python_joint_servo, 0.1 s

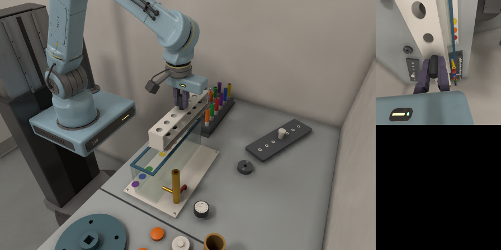R joints 5 20 6 97 -23 74 -108, 540 -8 1063, 0 0 -100, -100 2 0, 15. Torso joints 491. Camera 857 -538 1464, -38 69 -62, 88 48 0
arm.servo_j([0.092, 0.352, 0.098, 1.700, -0.396, 1.287, -1.890])
arm.gripper.move(0.015)
torso.move(0.491)

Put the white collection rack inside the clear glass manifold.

arm.servo_j([0.161, 0.333, 0.088, 1.760, -0.375, 1.236, -1.963])
arm.gripper.move(0.000)
